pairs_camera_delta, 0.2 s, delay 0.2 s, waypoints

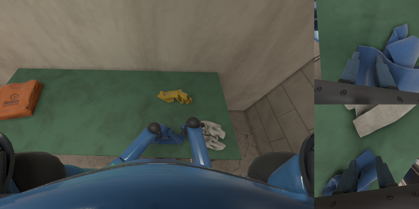R 193 214 872, 0 50 87, 48 76 -44, 36. L -16 244 882, 0 50 87, 2 -87 50, 31. Base. Head 0 60. Camera 1749, 0 -50 -87

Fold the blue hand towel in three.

R: position x=-3 y=+3 z=+5 rotation rx=+0.0 ry=-4.5 rz=-7.8 | L: position x=-1 y=+3 z=+5 | base forward=+0 left=+0 turn_left=+0.0
